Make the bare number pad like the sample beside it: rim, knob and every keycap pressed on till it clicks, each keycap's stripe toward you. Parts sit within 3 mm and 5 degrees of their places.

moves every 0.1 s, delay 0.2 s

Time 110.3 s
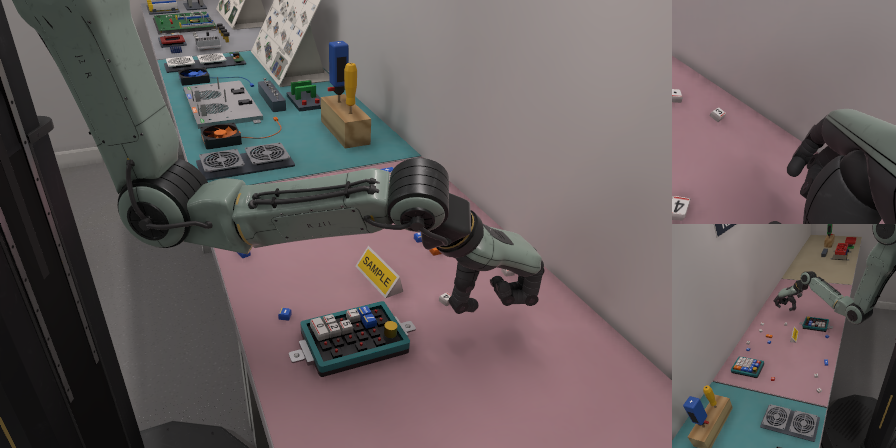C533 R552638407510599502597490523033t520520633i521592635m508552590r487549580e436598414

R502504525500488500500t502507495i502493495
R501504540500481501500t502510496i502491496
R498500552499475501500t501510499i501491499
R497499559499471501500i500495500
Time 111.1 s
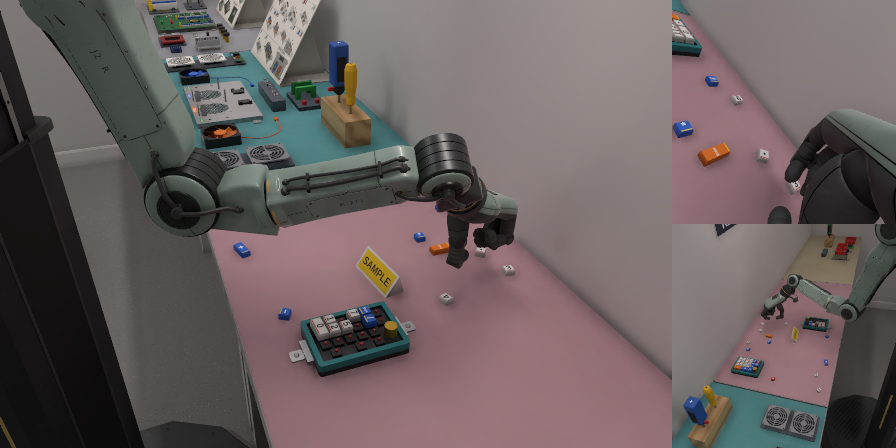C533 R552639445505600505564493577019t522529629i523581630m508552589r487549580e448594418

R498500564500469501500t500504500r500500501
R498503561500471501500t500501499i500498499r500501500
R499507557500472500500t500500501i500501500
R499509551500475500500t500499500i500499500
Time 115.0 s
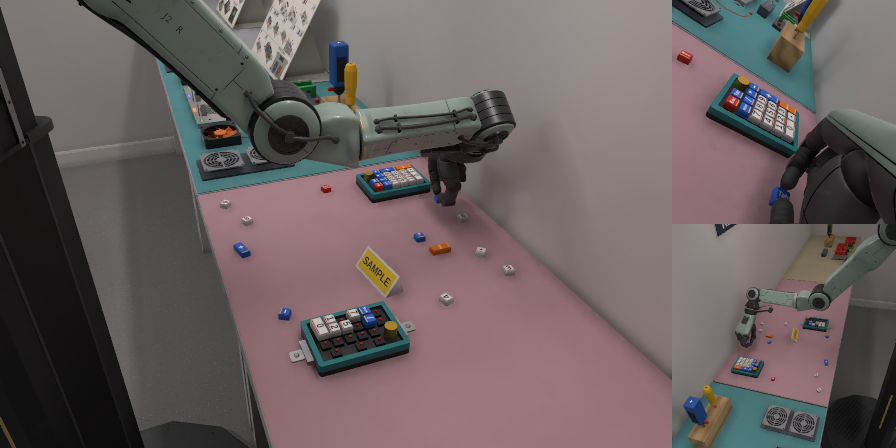C533 R547642491501600503491497600003t523539628i525571631m508552579r487550571e471582434

R484496461498519500500
R481499453498522501500m500501499r500501499
R479500448498524501500
R479501446498525501500
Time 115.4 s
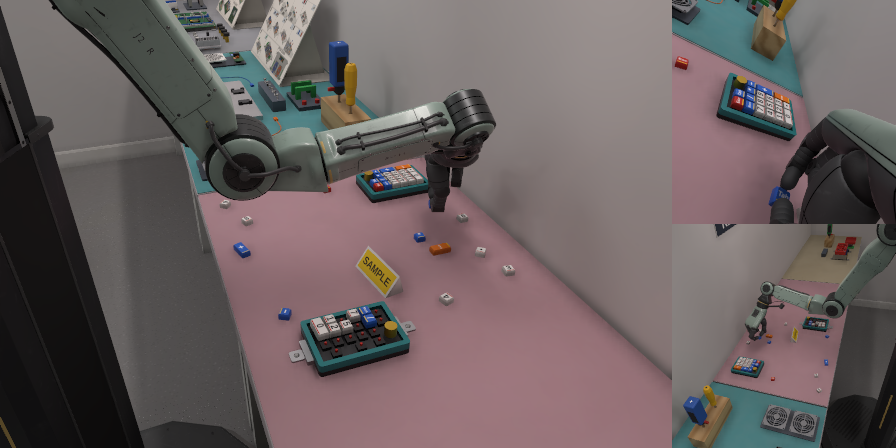C533 R540639475501600501517498598004t523539628i525571631m508553577r487551568e453592425

R479501445498526501500
R478501445497526501500
R478501445497526502500
R478501445498526502500
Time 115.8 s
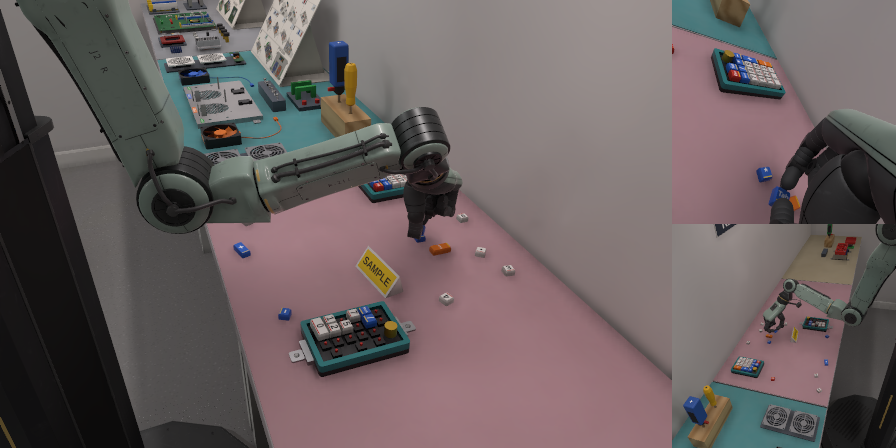C533 R531639451500600500554500584004t523539628i525571631m508554576r487552568e432598419

R479501445498526502500
R479501444497526502500
R480504448497524502500
R483508456498521501500
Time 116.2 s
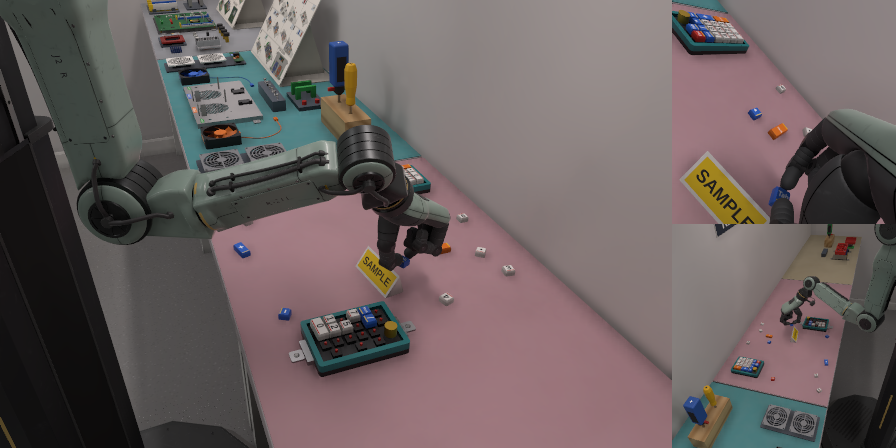C533 R521639427497600498582504557004t523539628i525571631m508554576r487552568e416600418

R487509467498516501500
R491509477498511501500
R495507487499506501500
R499503494
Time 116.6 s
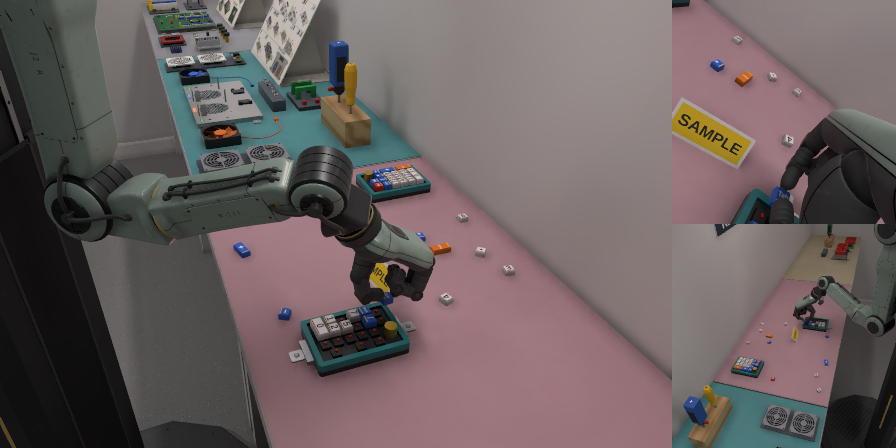C533 R513642410495600498595506532004t523539628i525571631m508554576r487552568e408599421

hold
hold
R500503500499503500500
R500505500500505500500
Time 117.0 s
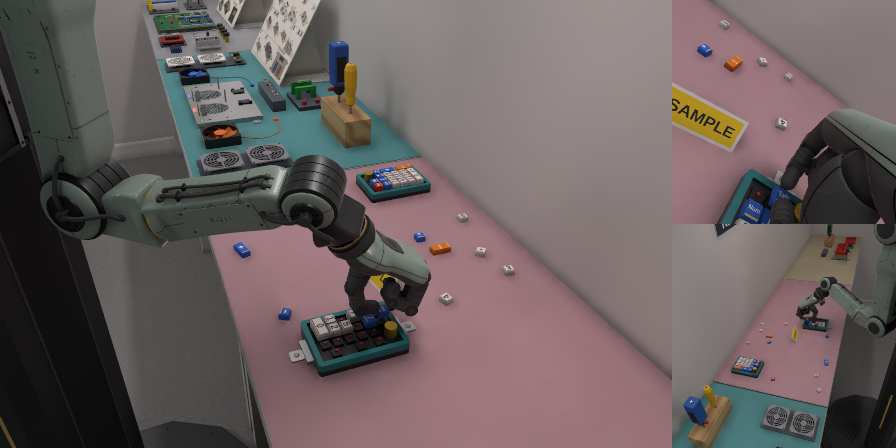C533 R512643407494600498596506528004t523539628i525571631m508554576r487552568e408599421

R499506500
R499506500
R500505500
R500502500
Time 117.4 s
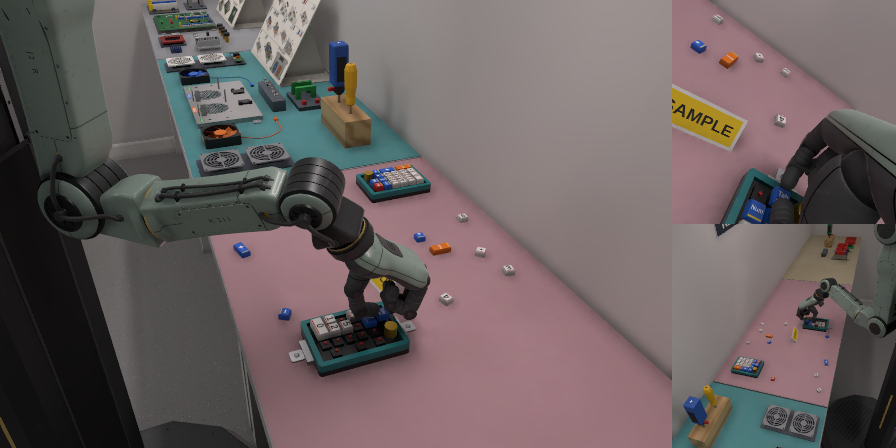C533 R512645407494600498597507524004t523539628i525571631m508554576r487552568e406599421

hold
hold
Rt500503499i500497499
R500502500t500501500i500500501
R500501500t500499500i500501500
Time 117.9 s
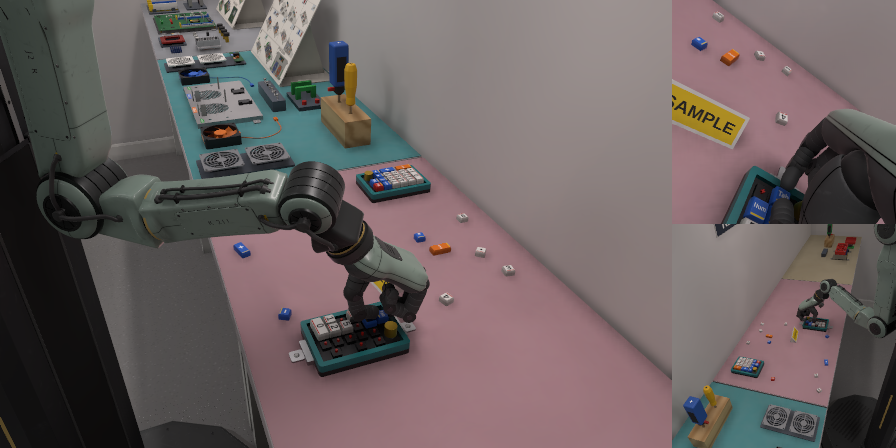C533 R512646407494600498597507524004t523539628i524571631m508554576r487552568e406599421

hold
R500500500t500498500i500502499
R500499500500500499500t500497501i500502500
R500495500500500497500t500493501i499505500m500500501r500500501
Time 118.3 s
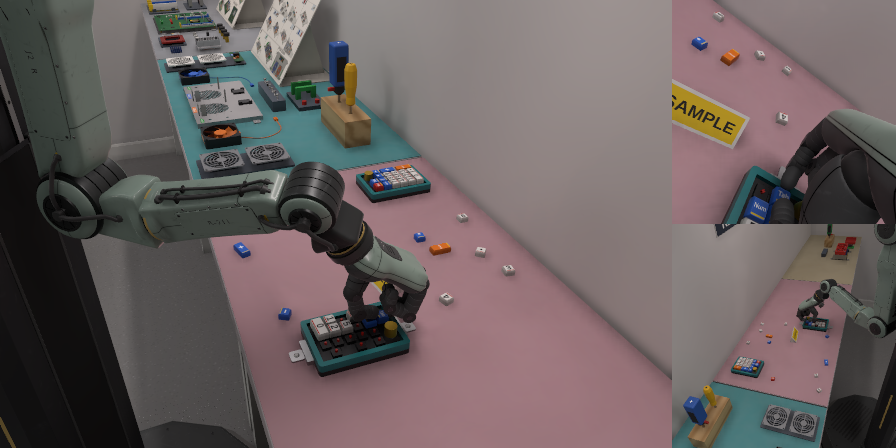C533 R512646407494600498597507524005t522539628i524572631m508554576r487552568e406599421

R499492500501500494500t500491501i499509500m500499506r500498505
R499492500502500492500t500490501i498512500m500498509r500499506
R500493500503500491500t499490500i498512500m500498509r500499506
R500495500503500492500t497490506i498511503m500500507r500499506
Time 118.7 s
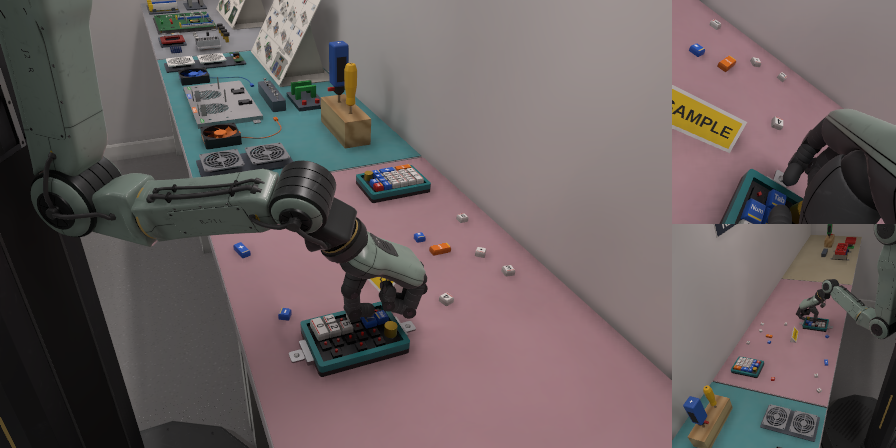C533 R512643407502600500597498524018t522530629i523581631m508553581r487550572e403599423

R501497501501500494500t497492506i498508504m500500505r500499505
R501499501t499496504i499505504r500499504
Rt500499500
Rt501500499r500499502
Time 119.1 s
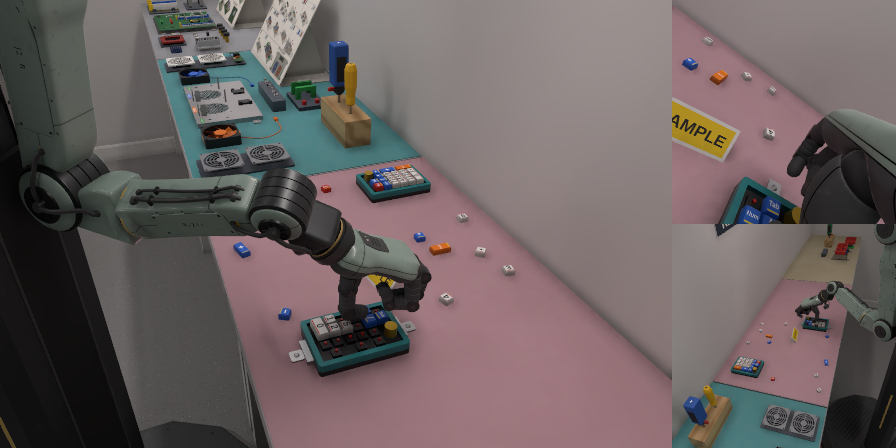C533 R513642408511599502596489524034t520519635i521592635m508552589r487549578e399598425

hold
R501500500
R507500503501500500500
R514500506
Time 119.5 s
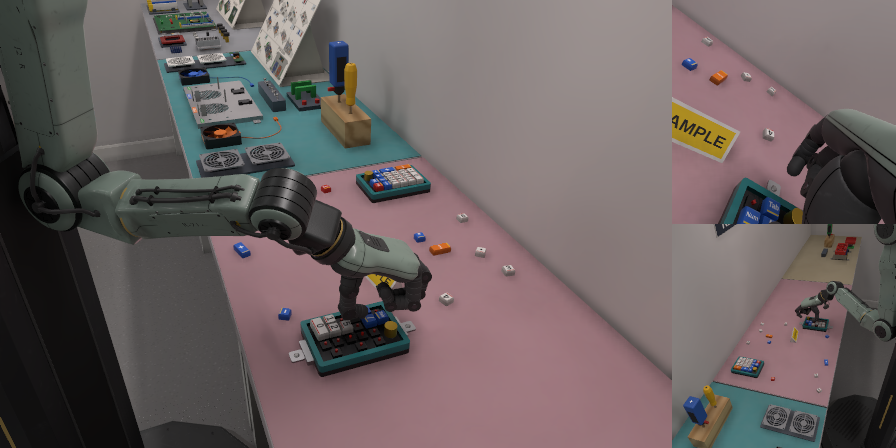C533 R513642408511599502596489524034t521520634i521593635m508552589r487548580e399598425

R513501506
R509503504
R504504502
R501506501
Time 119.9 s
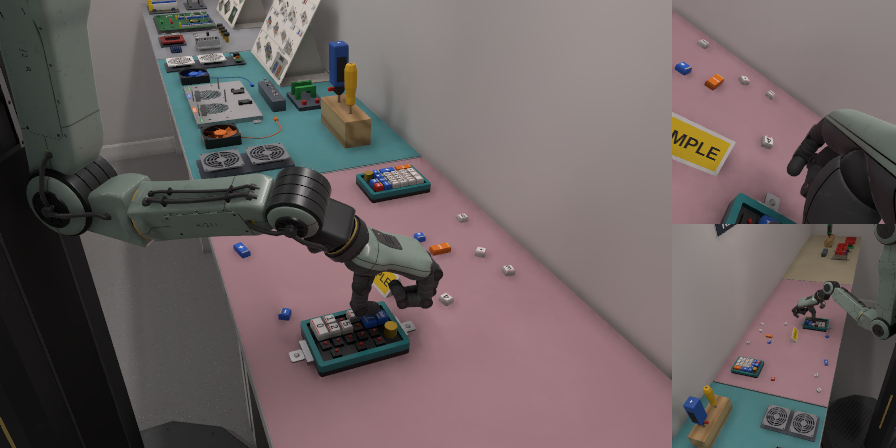C533 R518642410510599502597489524034t521520634i521593635m508552589r487548580e403599422

R499511500
R499516500
R500516500
Rt501497504
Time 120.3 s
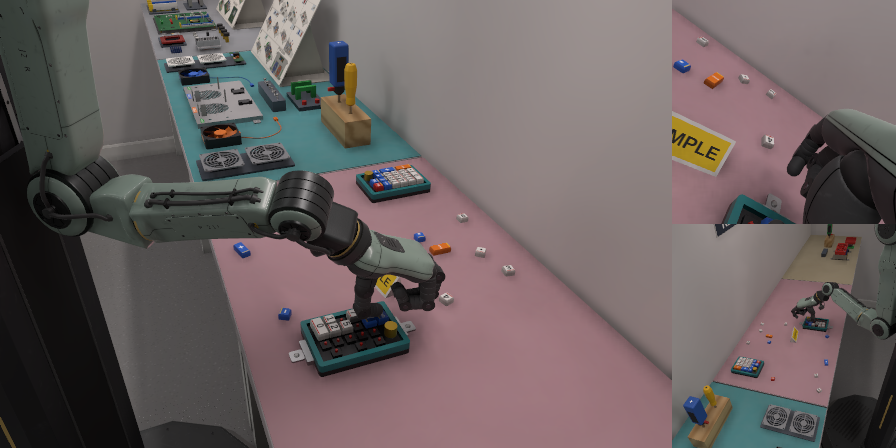C533 R518644410510599502597489524032t520522631i521593635m508552589r487548580e403599422

R502513501
Rt501496505
R501511501t501500499i500498497
R501502501t501505498i501495495
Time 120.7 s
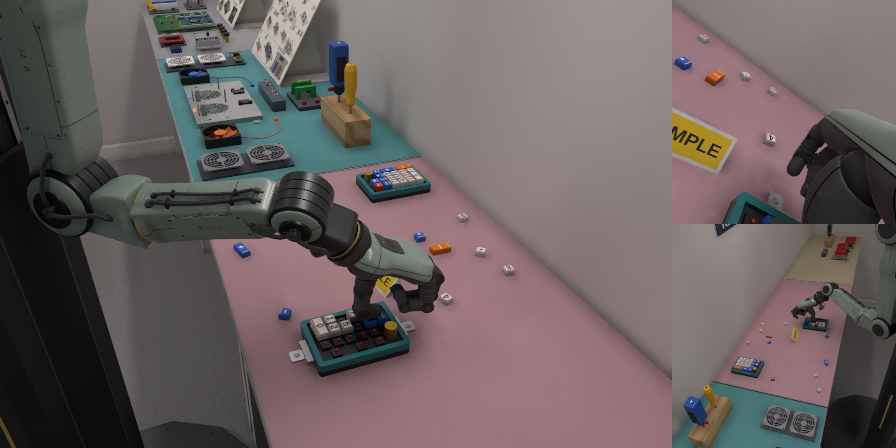C533 R518644410510600502597490524032t521521631i521593635m508552589r487548580e404599422

R502491503t501508498i501492496
R504485512t501511499i502490498
R506486523500500500500t500501500i500500499
R509492536t500500499i500499499m500500498r500501498
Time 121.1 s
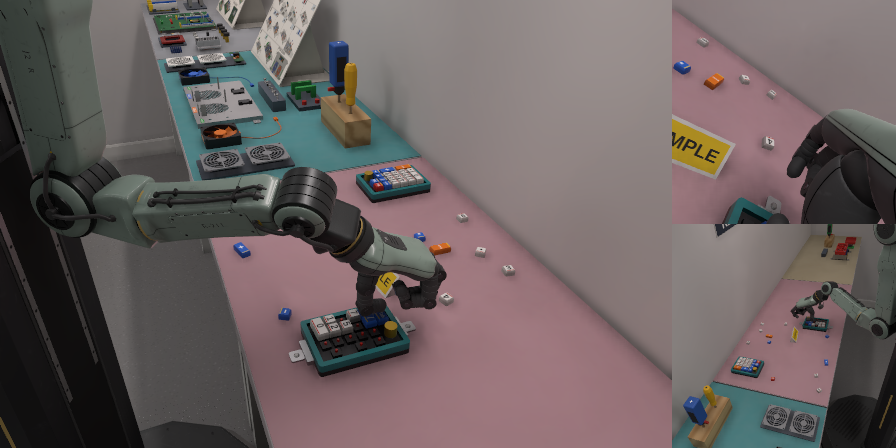C533 R520641412510599502597490524021t522528629i522585631m508552589r487548580e404599422

R514497546500500501500t500494500i500497500m500500501r500501500
R516501550500499502500t501500500m500500501
R516501552t500504500r500500501
R516503555500500501500t500505500i500498500
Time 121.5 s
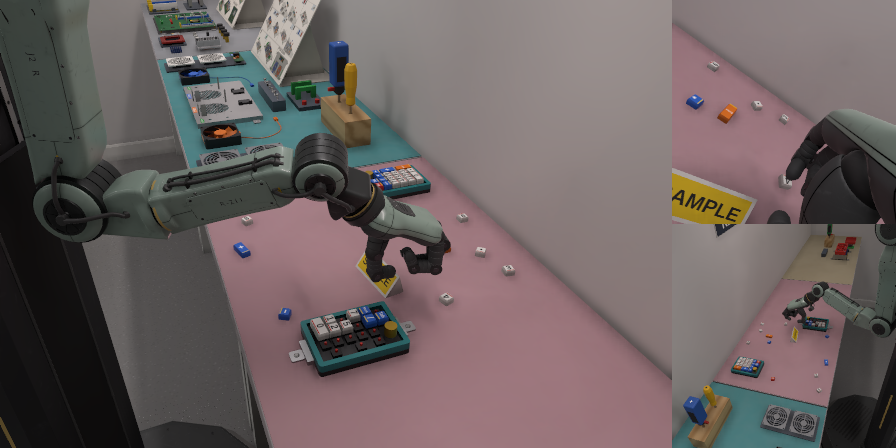C533 R525639431507600501597493524021t522526629i523582631m508552589r487549580e408600418

R516507557500500502500t500504500
R515510554500499502500t500499500
R514512547t500501499i500497499m500500499r500500499
R511512535t500501500i500499500m500501500r500499500
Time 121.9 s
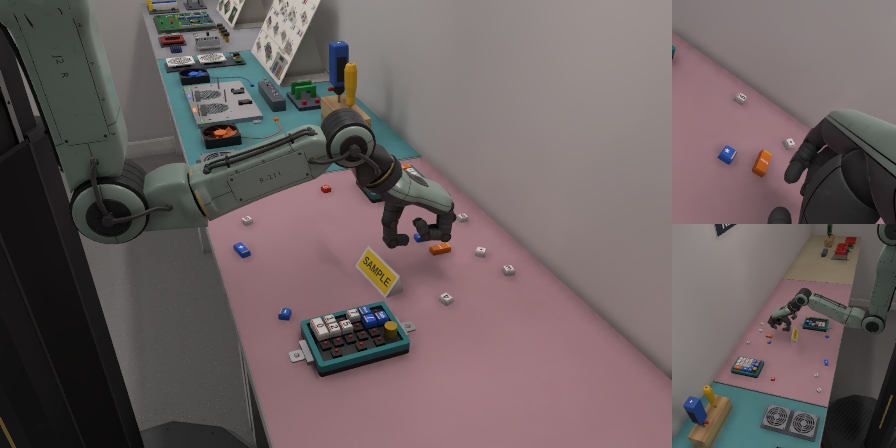C533 R532642455505600500597496525016t522531629i523580631m508552590r487549580e420600420

R507509523501500501500t500501500
R503505512t500501500i500502500
Rt500501500i500501500
hold
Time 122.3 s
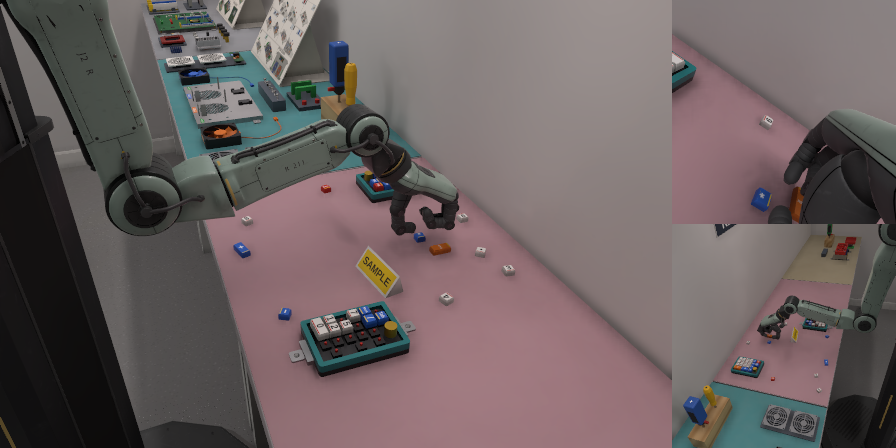C533 R536646467503600501597497525015t522532629i523579630m508553590r487548580e426599423

hold
R499504502
R499508504500499500500t500504500i500496500
R499510504t500505500i500495500
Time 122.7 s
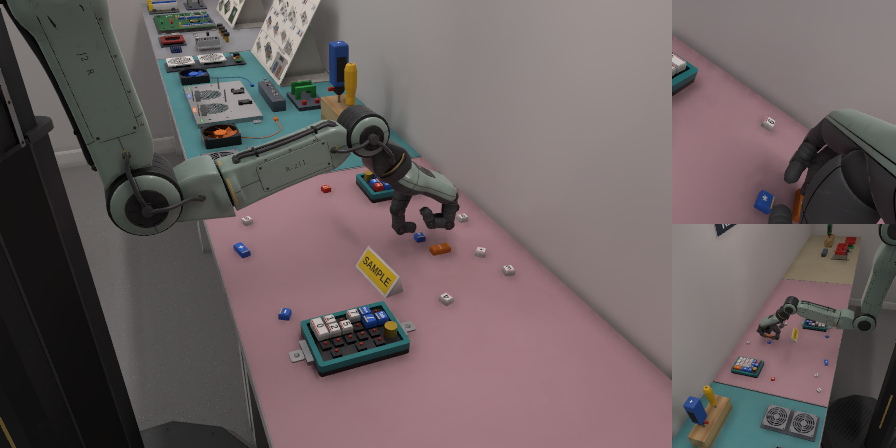C533 R536647467503600501597497525014t522533629i523580630m508553590r487548580e426599423

R500510503t500501500i500499500
R500508501t500502499i500498499m500499498r500501498
R500504500t500498500i500499500m500499500r500501500
R500502500t500502500i500498500
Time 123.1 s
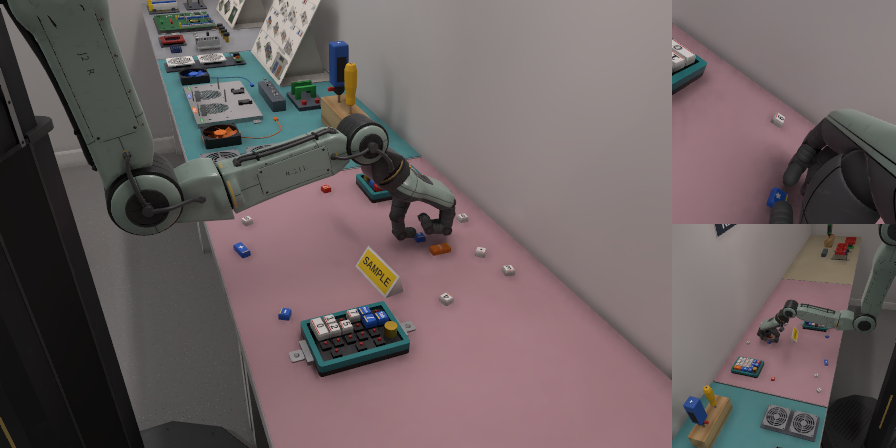C533 R535651469503600501597497526010t522536628i523577630m508553589r487548580e426599423

Rt501500500
R500500500t500500501
Rt500499500r500499500
Rt499500500i500499500
Rt500504500i501495500
hold
Rt500504500i500495500
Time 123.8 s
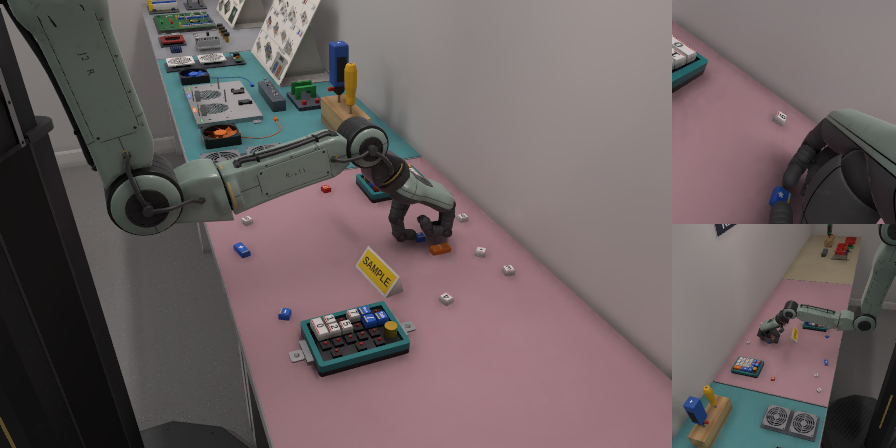C533 R535651469503600501597496526008t522537629i524575630m508552589r487548580e426599423

Rt500503500i500495500
Rt500500499i500499499
Rt501502498i501497498m500501497r500501497
Rt501505496i501495496m500500496r500500496
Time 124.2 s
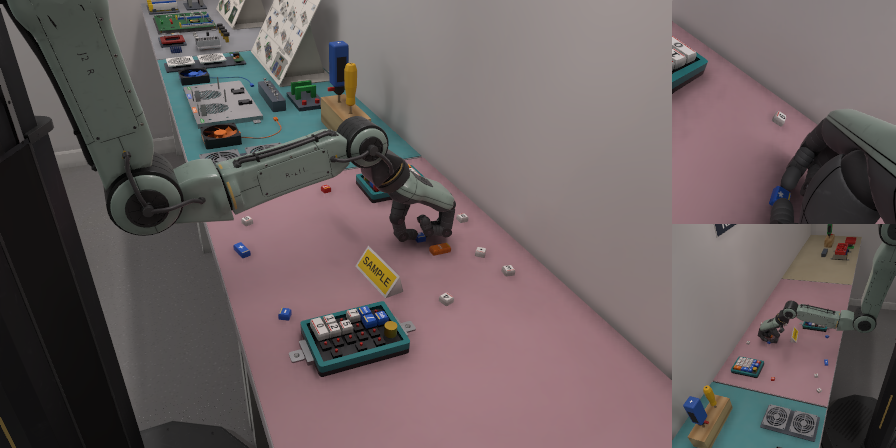C533 R535651469503600501597496526003t522539630i524571631m508552589r487548580e426599423

R500499500t501505497
R500495500t500506498i501494498m500500496r500500497
R499489498500501500500m500500496r500500497
R496480489500507500500m500500496r500500497
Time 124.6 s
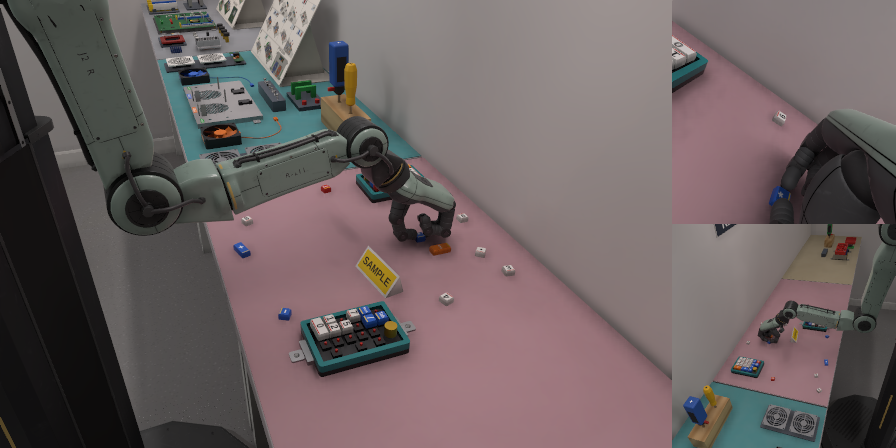C533 R535651469503600501597497526003t523539628i524570630m508552586r487548576e426599423

R491474477499515501500i501494497m500500496r500500497
R486477464499524503500m500500496r500501497
R482485454500530503500
R480493447500534503500t501507497m500500497r500501497
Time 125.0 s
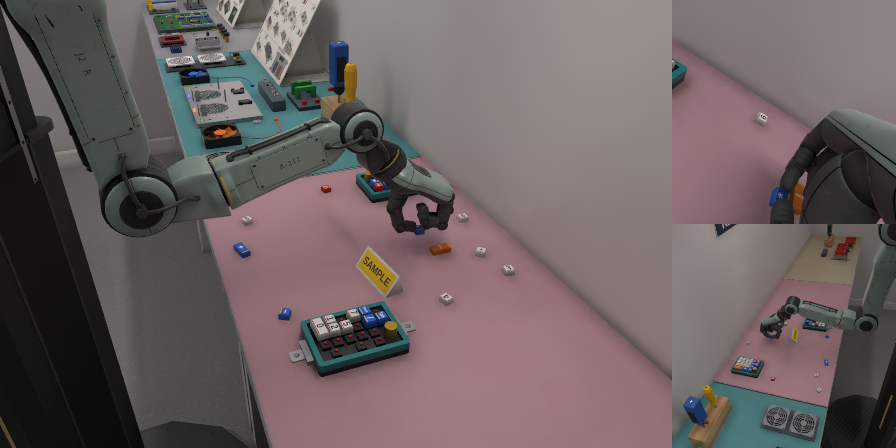C533 R532642462502600500599498510003t522539629i525570631m508552581r487548572e422600421

R479498443500537504500
R479500442500538504500m500501498r500501498
R478500442500538504500
R477501441501538504500m500501499r500502499
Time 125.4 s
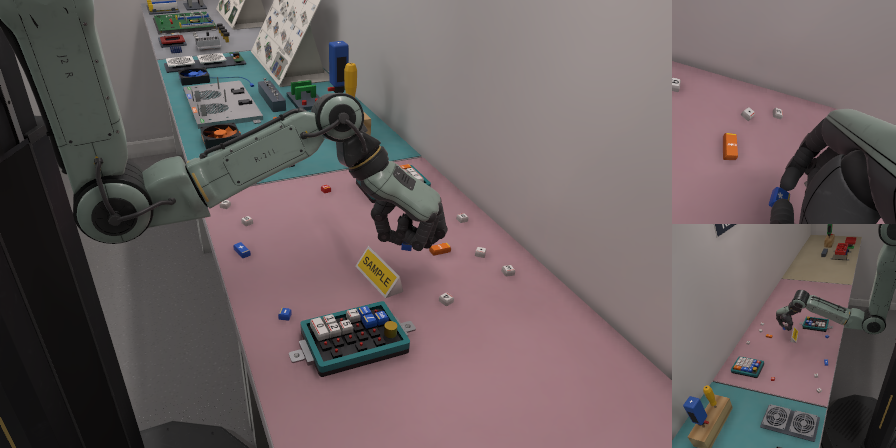C533 R523639438498600502591503458003t522539629i524570631m508552577r487550569e415600418

R478501442501537503500
R480505449501533503500
R483508457501528503500
R488509468501521502500
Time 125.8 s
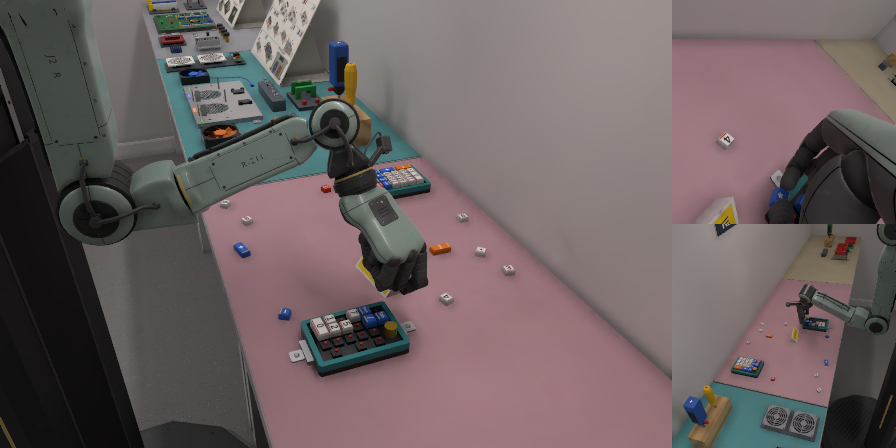C533 R513639413496600508554509416004t522539629i524570631m508554576r487552568e412600418

R492509479500514501500
R495506489499507501500
hold
hold
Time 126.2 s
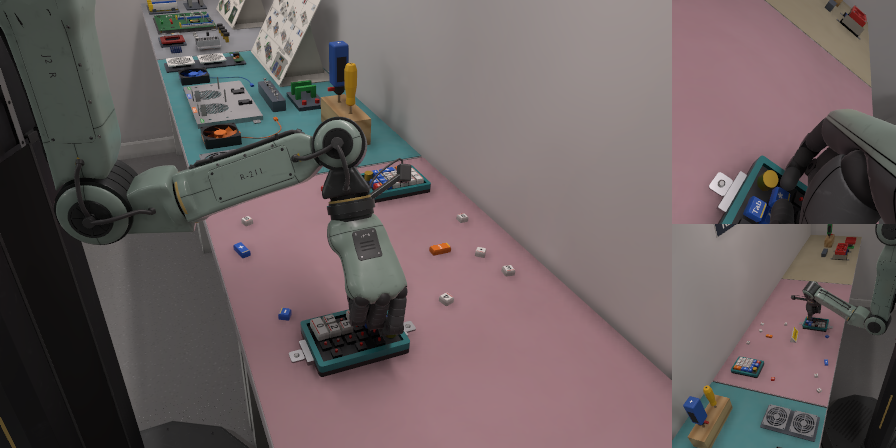C533 R508643401497599511529512405004t522539629i524570631m508554576r487552568e413600418

hold
R501503500500502500500
R500505500500504500500
R500506500
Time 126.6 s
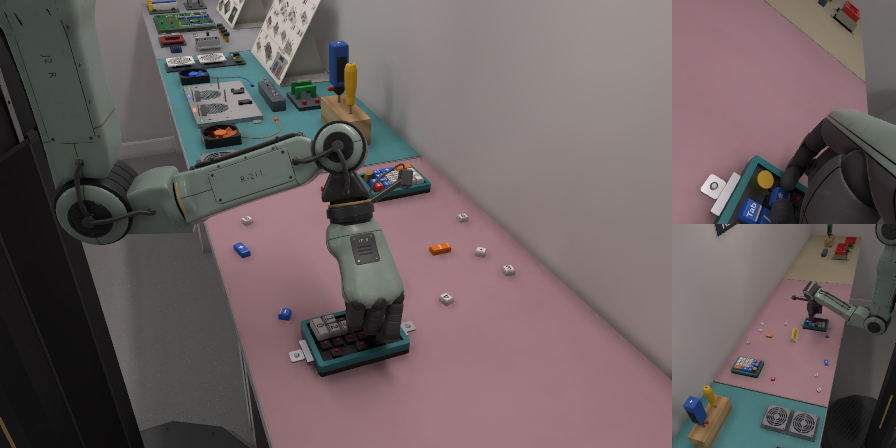C533 R508643401497599511528511405004t522539629i524570631m508554576r487552568e413600418

R500506500
hold
R500501500
hold
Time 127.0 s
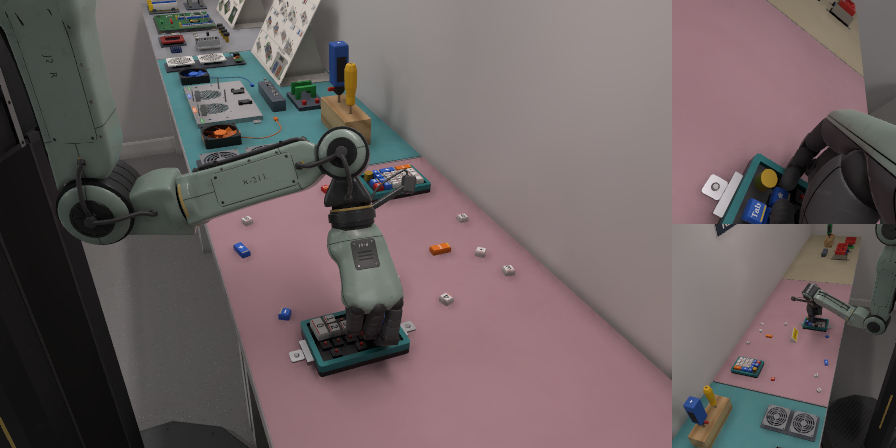C533 R508646401497599511525511404004t522539629i525570631m508554576r487552568e413600418

hold
Rt500503499i500497499
R500501500t500501500i500499500
Rt500499500i500501500
hold
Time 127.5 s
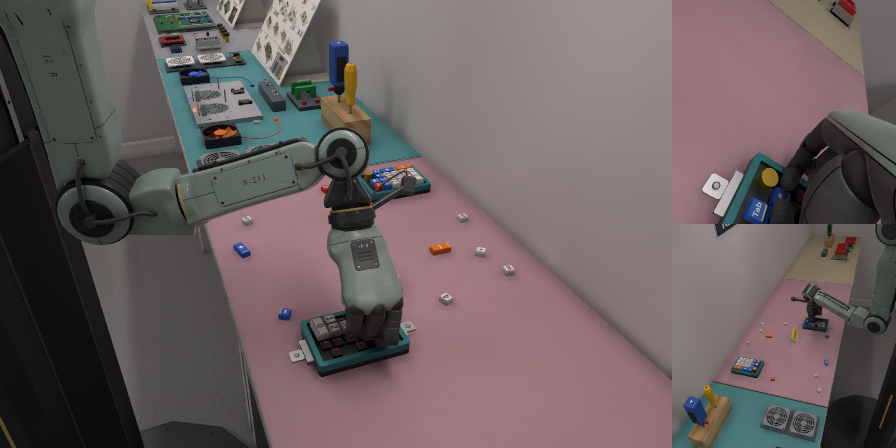C533 R508646401497599511525511404004t522539629i524570631m508554576r487552568e413600418

R500500500t500498500i500502500
R500499500t500498500i500502500
R500496500497500499500t500494500i499505500m500500501r500500501
R500492501493500498500t501492501i499509499m500499506r500498505
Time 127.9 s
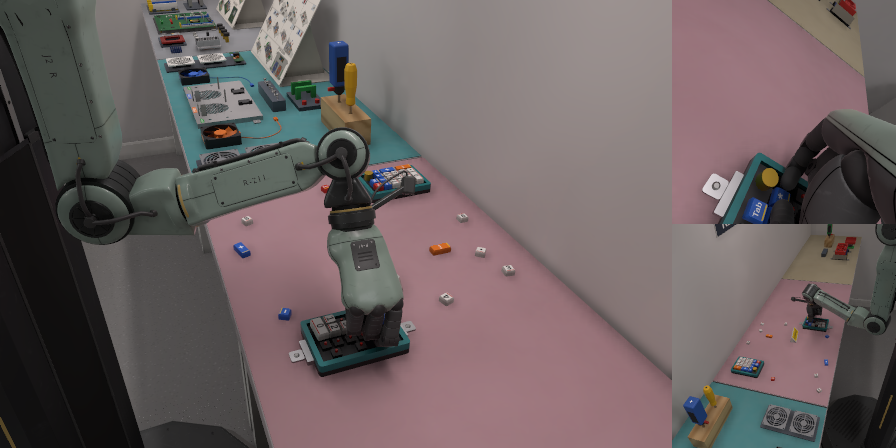C533 R508646401497599511525511404006t522538629i524571631m508554576r487552568e413600418

R500492502489500497500t500490501i498512499m500500507r500497508
R500493501487500497500t500490501i498512500m500500507r500497508
R500495500490500497500t498490504i498511502m500500507r500499506
R500497500494500498500t497492505i498509505m500499506r500500504
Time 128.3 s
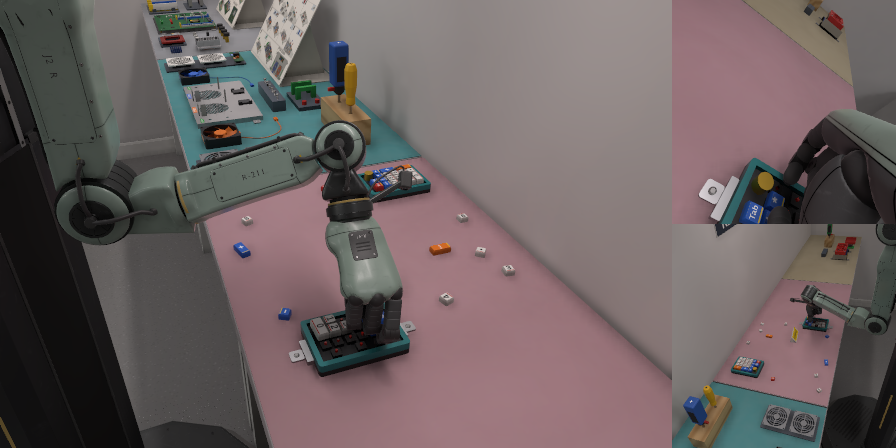C533 R508643401500600498525498403020t522528630i523582630m508553582r487549574e412600418

R500499499497500499500t499496503
Rm500500502
Rt499500500m500500501r500500501
Rt499500500
